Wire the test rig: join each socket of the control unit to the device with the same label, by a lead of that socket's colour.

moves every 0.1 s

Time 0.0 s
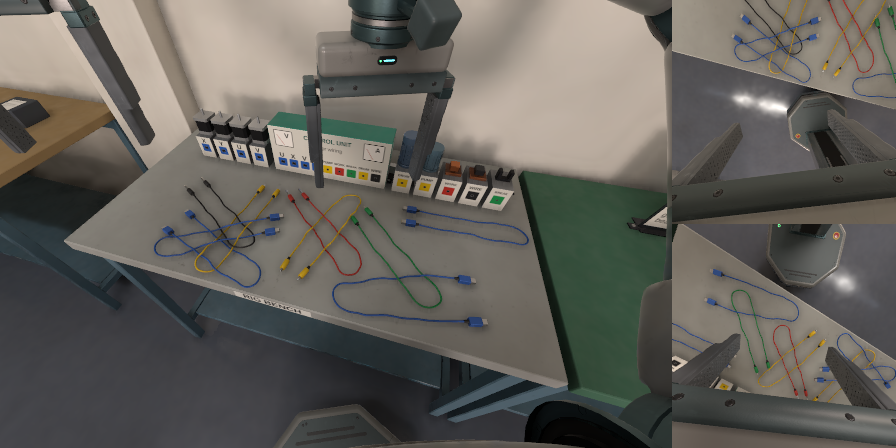C549 R510564327500600500401500489128e593510332 L423546323500600500599500511128e358494270

R501499499 L501499499
B501503497
B504512489
B509524479
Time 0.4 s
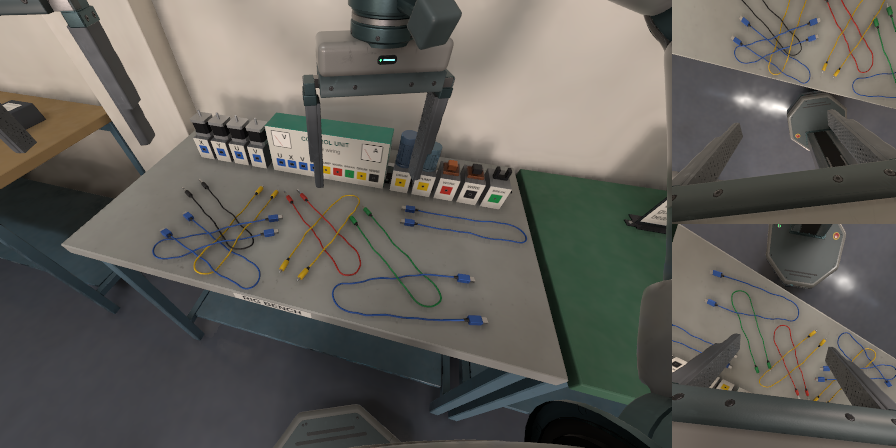C549 R510564327500600500401500489128e592510333 L423546323500600500599500511128e357494269

B513536469
B517545460
B521553453
B523558448
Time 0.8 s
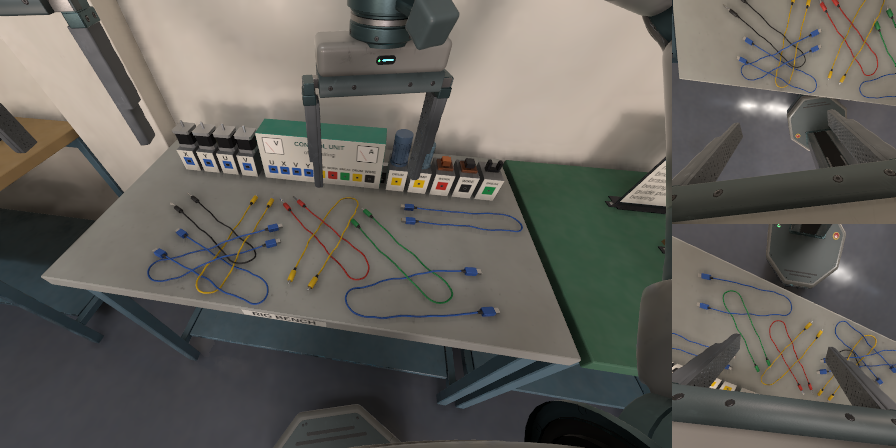C549 R510564327500600500401500489128e593510333 L423546323500600500599500511128e358494271

B524560446
B524560445
B523558447
B521553452
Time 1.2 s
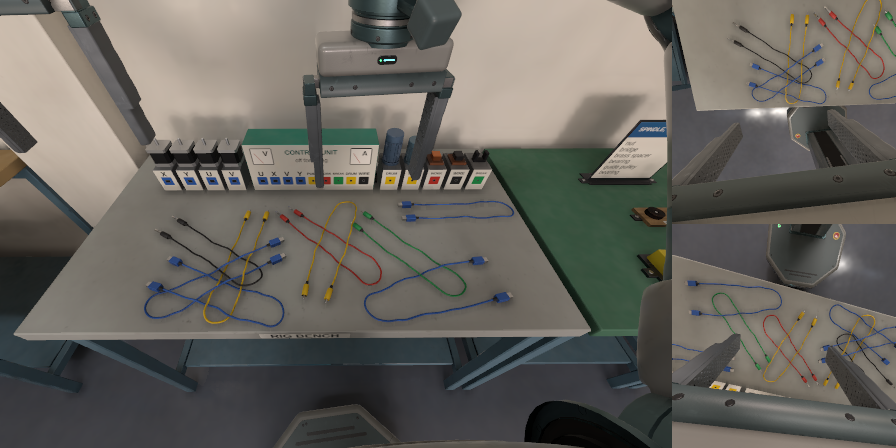C549 R510564327500600500401500489128e595510333 L423546323501600500599500511128e361494267

B518546459
B514537466
B510527475
B505515486
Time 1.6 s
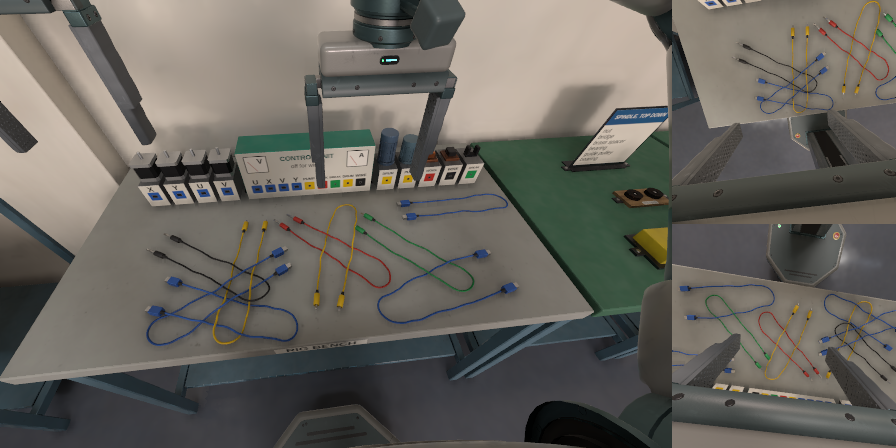C549 R511564327500600500401500489128e595510332 L424546323501600500599499511128e360494270

hold
hold
hold
hold
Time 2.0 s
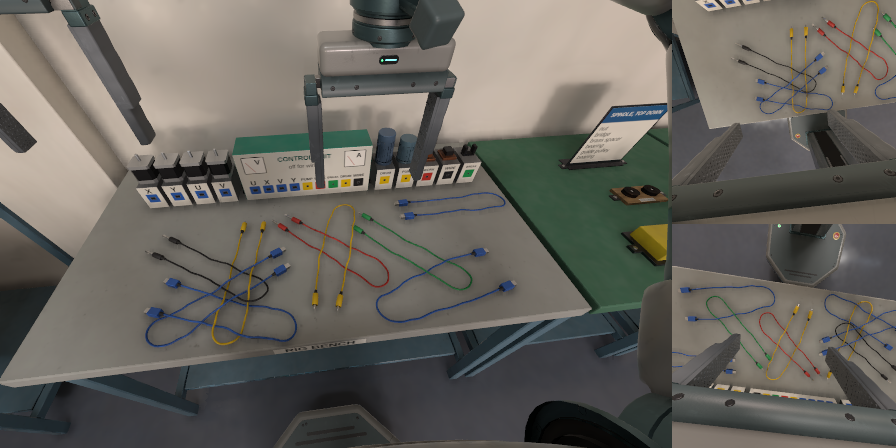C549 R510563327500600500401500489128e593510332 L423546323500600500599500511128e358494271

hold
hold
hold
hold
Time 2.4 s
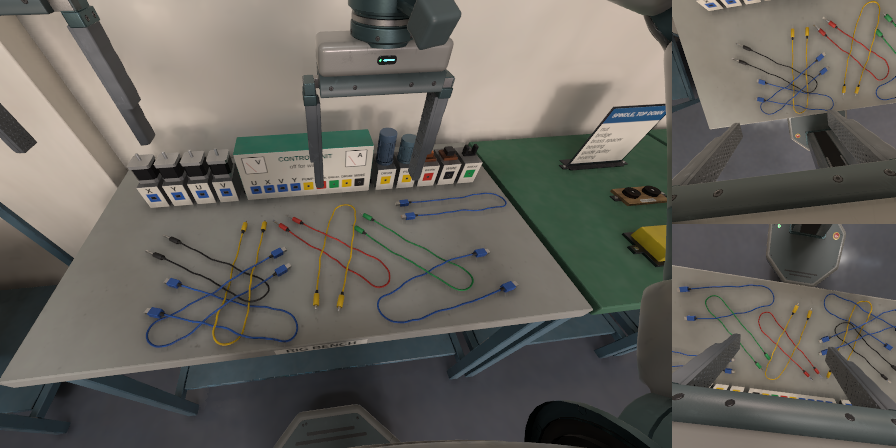C549 R510564327500600500401500489128e594510332 L423546323501600500599500511128e358494270

hold
hold
hold
hold
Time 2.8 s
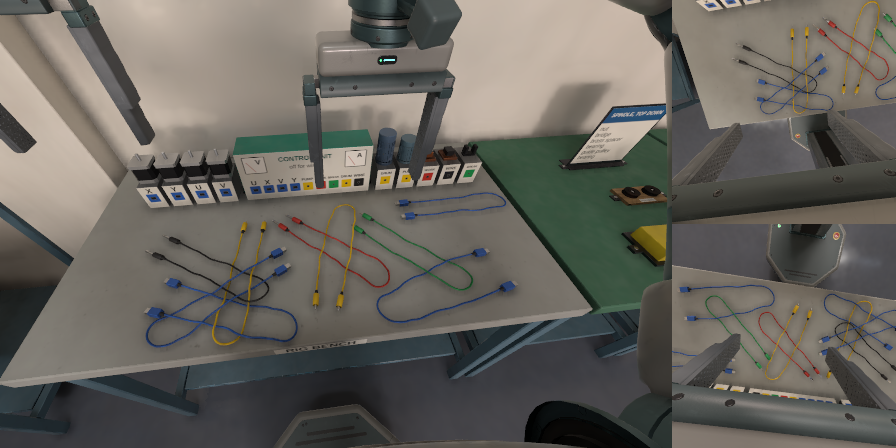C549 R510564327500600500401500489128e593510332 L423546323500600500599500511128e358494270

R495509505498509500460
R489519512496518500460
R480532522493530501460
R474541530491539501500
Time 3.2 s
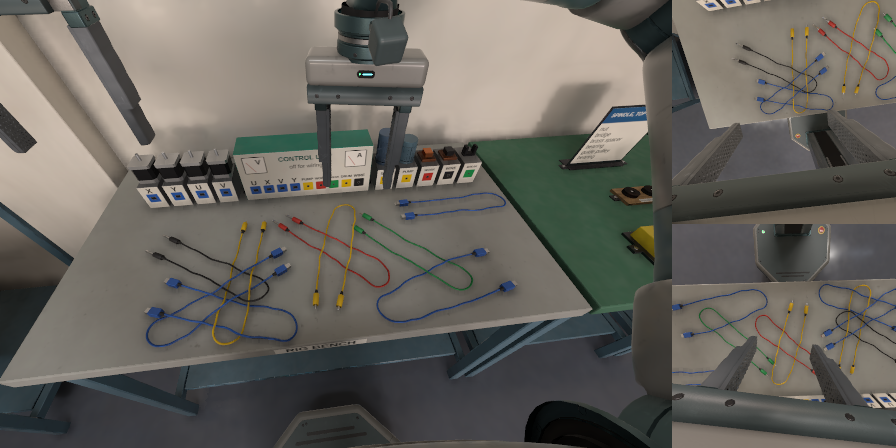C549 R505571332499600494401500512080e591513335 L423546323500600500599500511128e358494270

R471548535490544503500e485527515
R470550537491547504500
R470550537492548506500
R470550538492548507500
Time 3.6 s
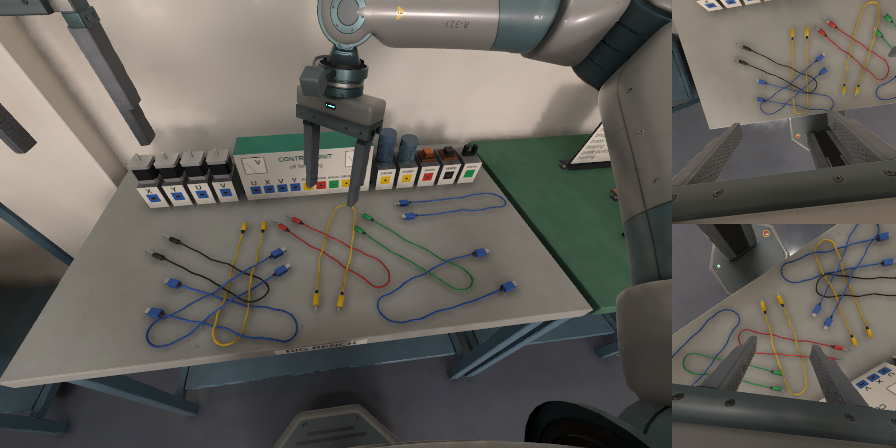C549 R495588344489598485422501562080e587522339 L423546323500600500599500511128e358494270

R470550539493548509500
R471551540494548510500
R472551541496548510500e501533506
R472551541498549511500e500531505
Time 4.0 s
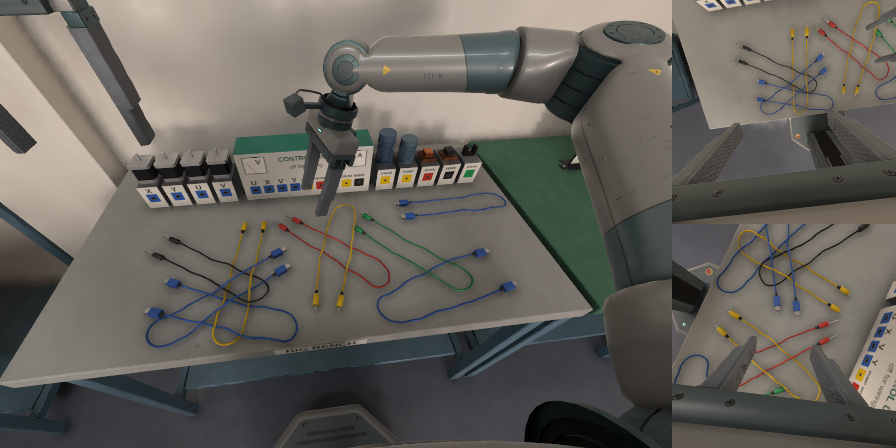C549 R485606358472595489467501595080e586534342 L423546323500600500599500511128e358494270

R473550541499549512500e499527504
R473550540501549512500e497527504
R475549539502547512500
R475547537503545511500e486536506
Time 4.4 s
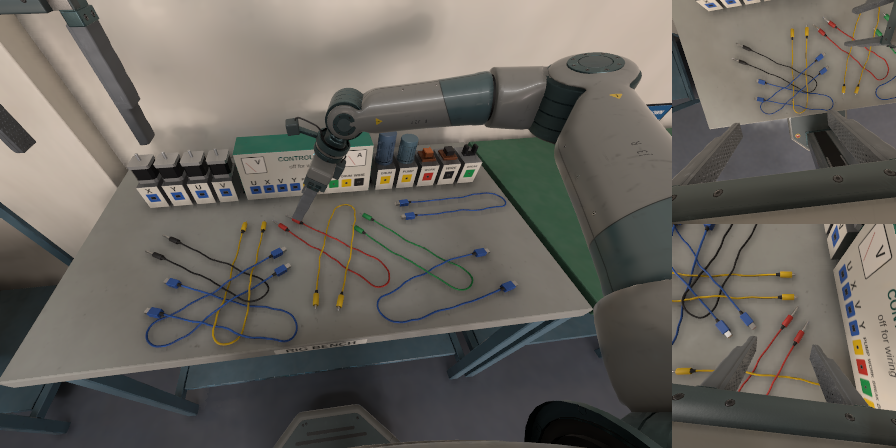C549 R477621371461592506517500599080e584543344 L423546323500600500599500511128e358494270

R479539532504539510500e486541505 Le501499503
R483530524504531508500e488540503
R490517515504520506500e490525502
R495507507e494513501
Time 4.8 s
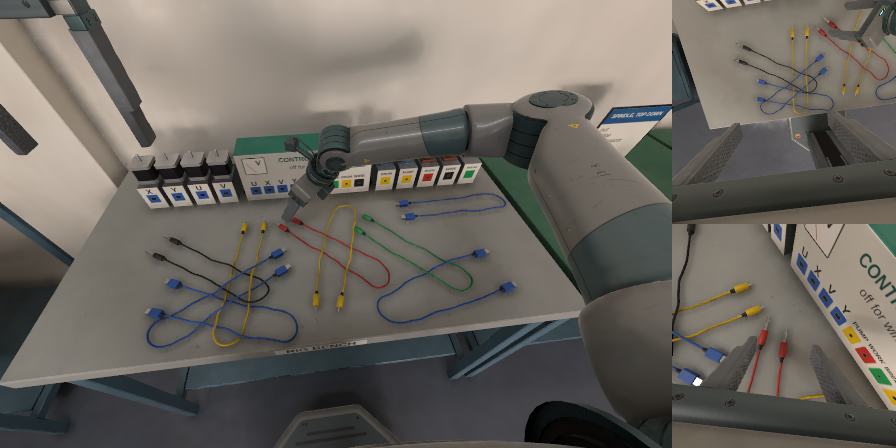C549 R471634381459587527555500584080e580555345 L423547323500600500599500511128e358494270

hold
hold
hold
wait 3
R502499498
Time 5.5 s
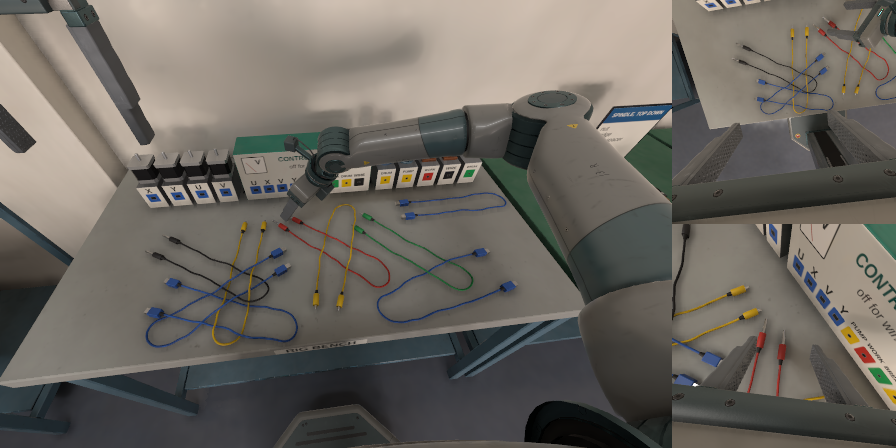C549 R471634381458586528556500583080e580556345 L423546323500600500599500511128e358494270

hold
hold
hold
R501508499500500499460
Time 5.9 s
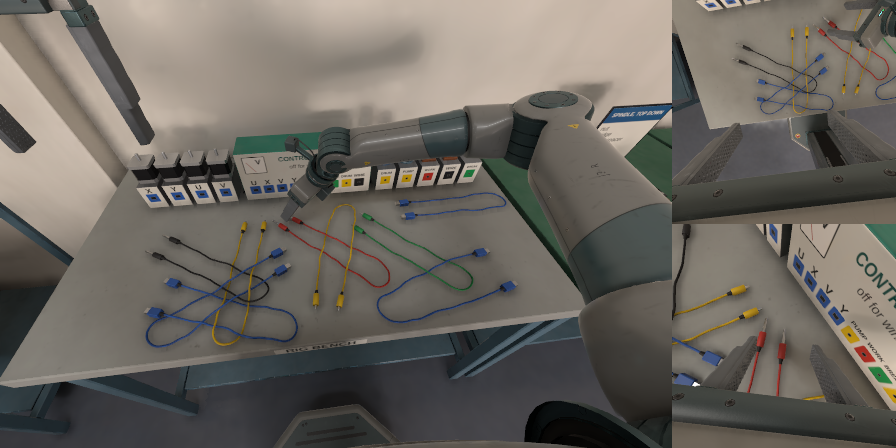C549 R471634381458586528556500583080e580556345 L423546323500600500599500511128e358494270

R500517499500500499460
R500525499500500500460
R500528500500500500488
R501526500
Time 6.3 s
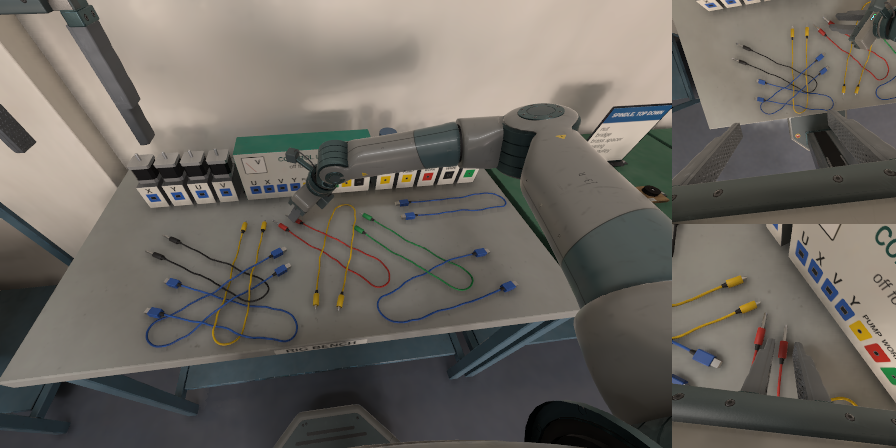C549 R471642381459587528556500583028e579561345 L423546323500600500599500511128e358494270

R501522499
R501513499
R501506499500500500472
hold
